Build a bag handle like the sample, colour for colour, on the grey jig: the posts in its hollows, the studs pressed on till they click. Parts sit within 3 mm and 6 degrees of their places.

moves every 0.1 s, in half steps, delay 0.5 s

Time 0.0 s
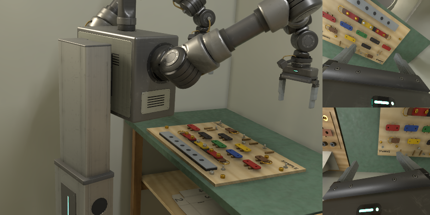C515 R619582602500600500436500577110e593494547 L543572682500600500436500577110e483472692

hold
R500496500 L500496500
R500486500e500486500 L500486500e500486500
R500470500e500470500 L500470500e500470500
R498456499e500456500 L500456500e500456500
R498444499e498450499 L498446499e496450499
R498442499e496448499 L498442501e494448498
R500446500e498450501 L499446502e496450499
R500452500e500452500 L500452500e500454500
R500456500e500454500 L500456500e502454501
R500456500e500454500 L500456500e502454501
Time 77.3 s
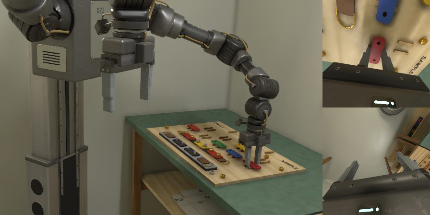C515 R485548450500600500552500585110e425460458 L591646616500600500591500541031e571546663

L396478523
L384490528e486504544
L380496527e486508536
L382500528e488508528
L385502526
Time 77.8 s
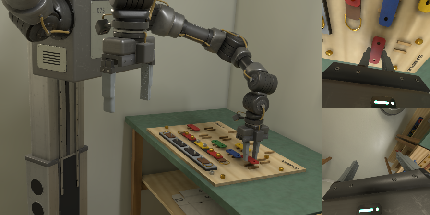C515 R485548450500600500552500585110e425460458 L587640616500600500591500541031e571543666

L391504526
L409506521
L434510515
L461510508
L482506503
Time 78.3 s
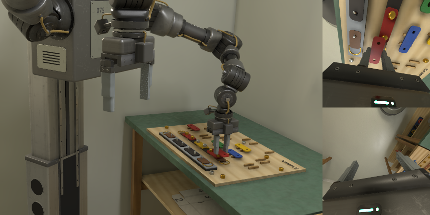C515 R485548450500600500552500585110e425460458 L559638623501600500591499541031e568544677

L496502501
hold
hold
L500512500
L500522500
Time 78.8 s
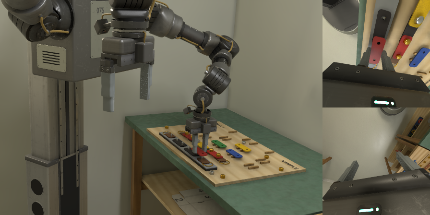C515 R485548450500600500552500585110e425460458 L541640626500600500591500541031e565549678

L500524500
L502516501
L500508500
hold
hold
L500500500500500500510
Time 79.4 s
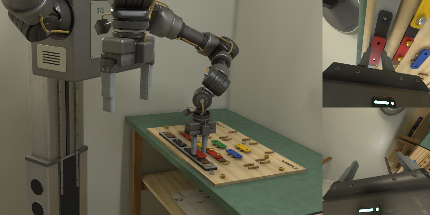C515 R485548450500600500552500585110e425460458 L541642627500600500591500541031e564550678

L500500500500500500508
hold
hold
L501488502
L505468504
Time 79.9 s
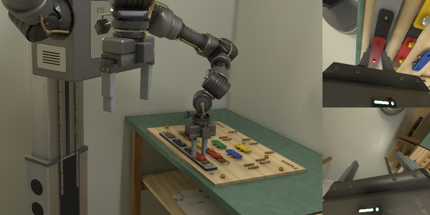C515 R485548450500600500552500585110e425460458 L541644626500600500591500541031e564552678

L526456518
L560462539
L586476557500500500504
L596490566
L600496567
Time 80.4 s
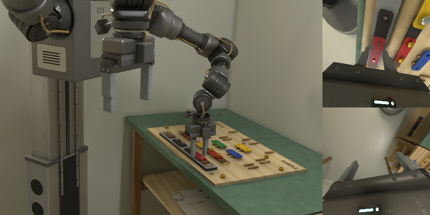C515 R485548450500600500552500585110e425460458 L542643627500600500591500541039e564551678

L600500567e485460548
L600500565e488468534
L600500565
L595504563
L591508560
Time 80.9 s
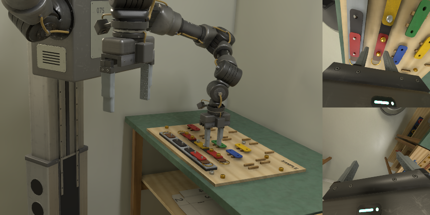C515 R485548450500600500552500585110e425460458 L558636638500600500591500541043e562541691

L574516549
L549524532
L525524515
hold
hold
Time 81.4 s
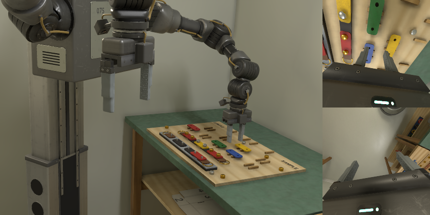C515 R485548450500600500552500585110e425460458 L582637654500600500591500541043e559535699

hold
L499500502
L499504502
L500514500
L499526498
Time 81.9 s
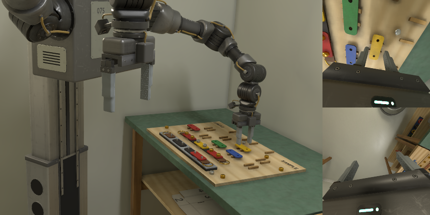C515 R485548450500600500552500585110e425460458 L591641660500600500591500541043e560536698

L498526499
L500518500
L500508500
hold
hold
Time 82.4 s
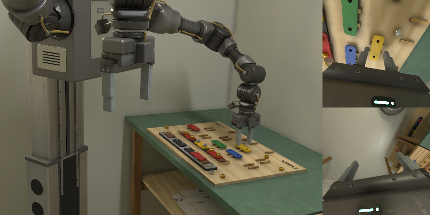C515 R485548450500600500552500585110e425460458 L591643660500600500591500541043e560536698

L500500500500500500460
L500500500500500500460
L500500500500500500460
L500500500500500500490
L496488499500500500490
L492468500500500500490
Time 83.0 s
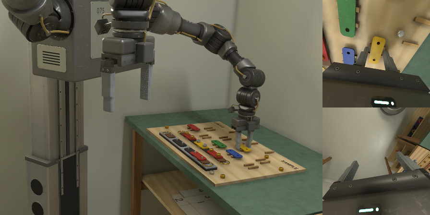C515 R485548450500600500552500585110e425460458 L591646660500600500591500541043e560539696

L468458497
L429464493
L396478486
L382488484e482488528
L382496484
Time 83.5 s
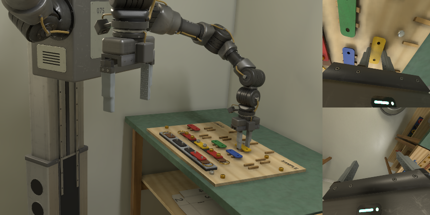C515 R485548450500600500552500585110e425460458 L591646659500600500591500541031e560538697

L382500484
L381502486
L382500484
L384500485
L392502485
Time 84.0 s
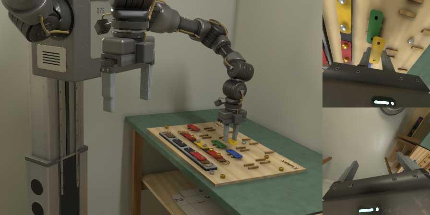C515 R485548450500600500552500585110e425460458 L573638657501600500591499541031e556534704

L410506488
L434510492
L462510496
L482506497
hold
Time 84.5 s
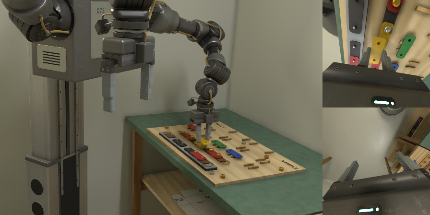C515 R485548450500600500552500585110e425460458 L545638653501600500591499541031e553537706

hold
hold
L502512501
L501522502
L499524502
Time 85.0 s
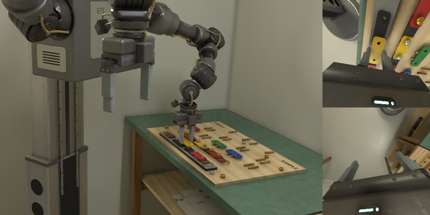C515 R485548450500600500552500585110e425460458 L530640651500600500591500541031e553543703

L500516500
L500508500
hold
L500500500
hold
hold
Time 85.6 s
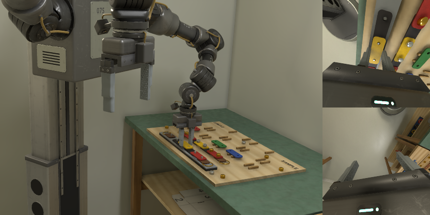C515 R485548450500600500552500585110e425460458 L530643651500600500591500541031e553545703

L500500500500500500510
L500500500500500500508
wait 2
L499488502
L500468506
L506456531
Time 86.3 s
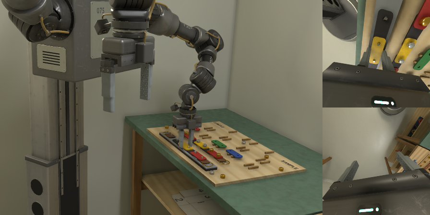C515 R485548450500600500552500585110e425460458 L530644651500600500591500541031e552545703

L512462568
L520476599500500500504
L522490614
L522496616
L524500617
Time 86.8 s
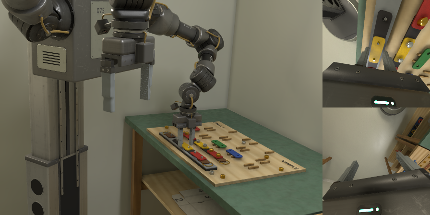C515 R485548450500600500552500585110e425460458 L530642652500600500591500541039e553544704

L524500615
L524500617
L522498614
L522500616e463458523
L521504614
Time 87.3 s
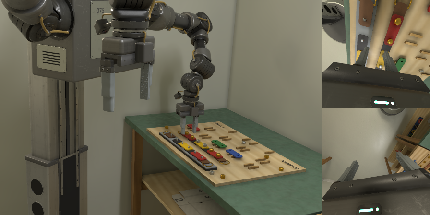C515 R485548451500600500552500585110e425460458 L535636674500600500591500541043e539526722

L521510605
L516516583
L512524555
L507522527
L502514509
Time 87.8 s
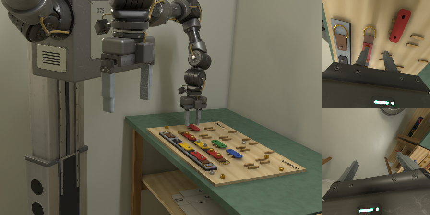C515 R485548450500600500552500585110e425460458 L540636702500600500591500541043e528512730

hold
hold
hold
L501512498
L502526499
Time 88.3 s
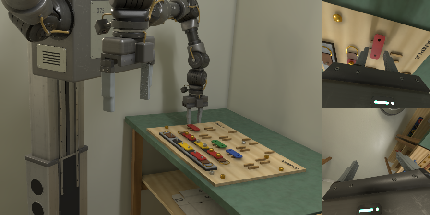C515 R485548450500600500552500585110e425460458 L544641720500600500591500541043e527511731

L502528499
L502520501
hold
hold
hold
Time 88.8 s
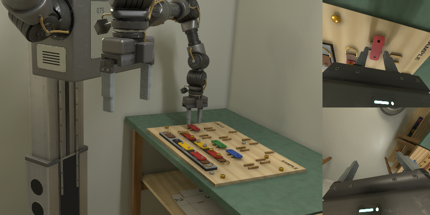C515 R485548450500600500552500585110e425460458 L544642720500600500591500541043e528512730

L500500500500500500460
L500500500500500500460
L500500500500500500460
L500500500500500500463
hold
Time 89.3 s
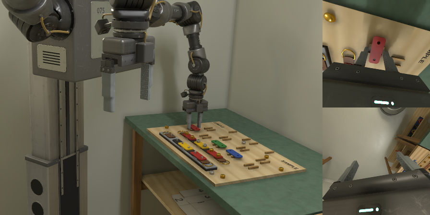C515 R485548450500600500552500585110e425460458 L544646720500600500591500541043e530516729

hold
L499488498
L496468493
L483458470
L462464436
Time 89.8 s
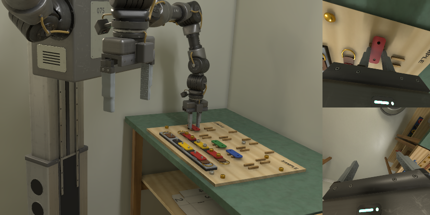C515 R485548450500600500552500585110e425460458 L544646720500600500591500541031e530516729

L446476408
L439488396
L442496395
L442500395
L443502399
L444504404
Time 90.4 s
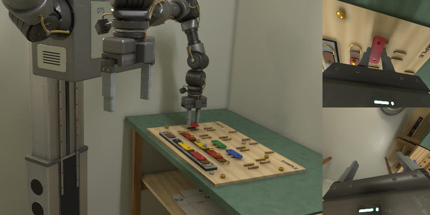C515 R485548450500600500552500585110e425460458 L541640714500600500591500541031e527511731

L453506421
L466508441
L480508466
L490506485
hold
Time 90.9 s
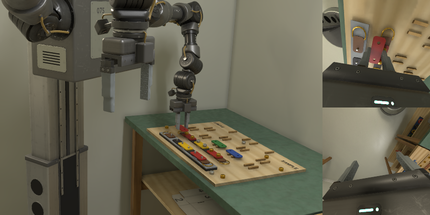C515 R485548450500600500552500585110e425460458 L527638689500600500591500541031e532518728

hold
hold
L501502498
L501506498
L502514499
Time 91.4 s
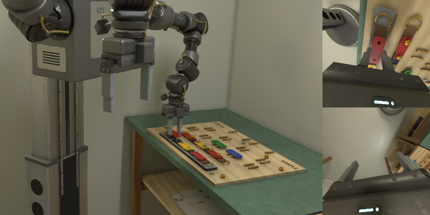C515 R485548450500600500552500585110e425460458 L519640676500600500591500541031e537528723

L500520500
L500520500
L500514500e508508492
L500508500
hold
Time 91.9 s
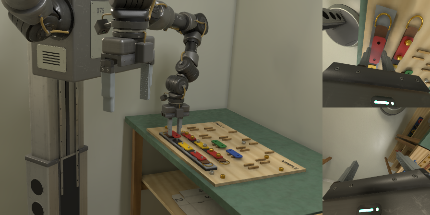C515 R485548450500600500552500585110e425460458 L519640676500600500591500541031e538528723

hold
hold
L500500500500500500510
L500500500500500500508
hold
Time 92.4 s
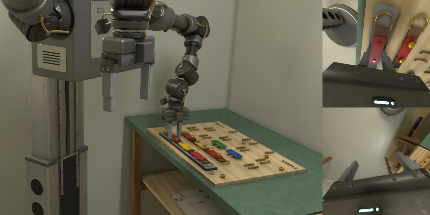C515 R485548450500600500552500585110e425460458 L519644676500600500591500541031e539531721

hold
L500498500
L502480501
L512462501
L548458501
L582468502500500500489
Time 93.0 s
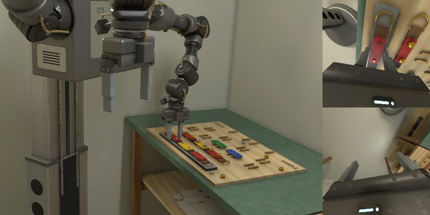C515 R485548450500600500552500585110e425460458 L519644676500600500591500541039e539531721

L605482504
L613492504
L615498505
L615500503
L613500502
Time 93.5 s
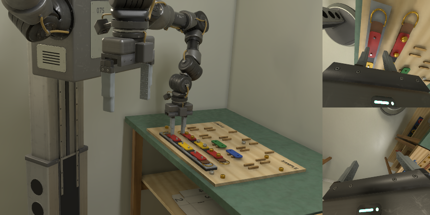C515 R484548450500600500552500585110e425460458 L525638676500600500591500541039e538526723

L613500502
L613500504
L615500503
L613500502e537514463
L611504504e541516455
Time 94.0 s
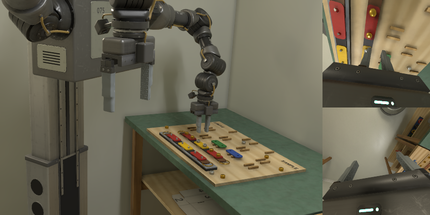C515 R485548450500600500552500585110e425460458 L552636677500600500591501541028e540524722

L603512503
L588522504
L556532501
L527534501
L506524502
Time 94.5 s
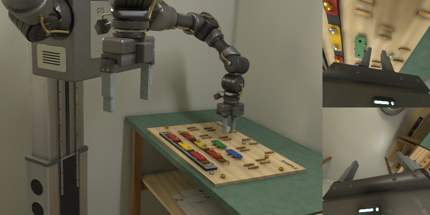C515 R485548450500600500552500585110e425460458 L580637678500600499591501541028e548528714

hold
hold
L498500499
hold
L500506500
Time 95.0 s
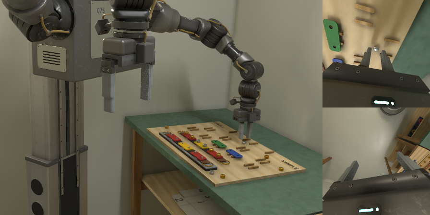C515 R485548450500600500552500585110e425460458 L595643678499600500591501541028e556534704

L501518498
L499524498
L498522499
L499514502
hold
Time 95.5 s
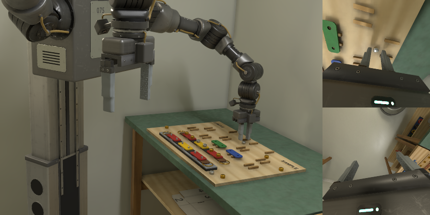C515 R485548450500600500552500585110e425460458 L595643678500600500591500541028e556534704

hold
hold
L500500500500500500472
hold
hold
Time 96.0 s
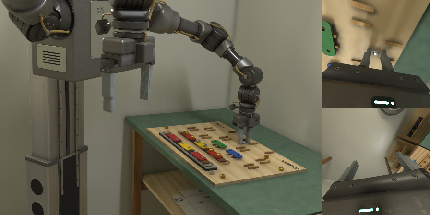C515 R485548450500600500552500585110e425460458 L595648678500600500591500541028e556537702

hold
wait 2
L500486500
L500460500
L487436496
L461424489500502500500
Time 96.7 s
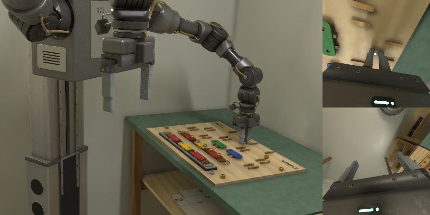C515 R485548450500600500552500585110e425460458 L595648678500600500591500541015e556537702

L429434478500506500500
L402460471500508500500
L387486467499508502500
L379498465499508502500
L379500465499510502500
L378500462499510502500
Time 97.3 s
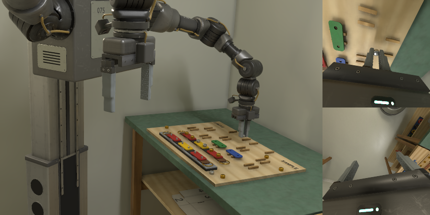C515 R485548450500600500552500585110e425460458 L593638677500600500591500540015e554531707

L380500463499508502500
L380500463500508500500e508510492
L381502465500508500500e513520483
L389502465500508500500
L404506471499508502500
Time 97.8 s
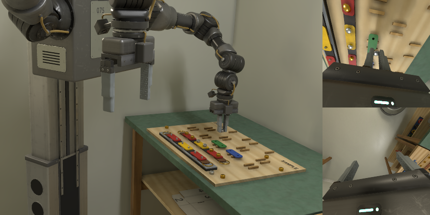C515 R485548450500600500552500585110e425460458 L566633669500600500594499534015e547527715

L431510479499506502500
L458510488
hold
L496502499
hold
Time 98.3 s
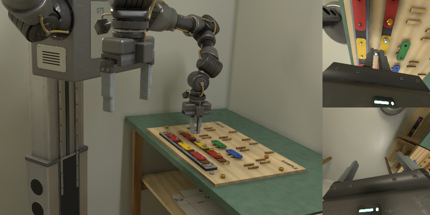C515 R485548450500600500552500585110e425460458 L537633660501600500596499527015e549532713

hold
L500516500
L500532500
L500538500
L500528500
L500520500
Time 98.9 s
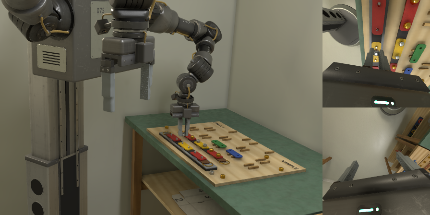C515 R485548450500600500552500585110e425460458 L527635657500600500597500525015e550537709

L500516500
hold
hold
L500500500
hold
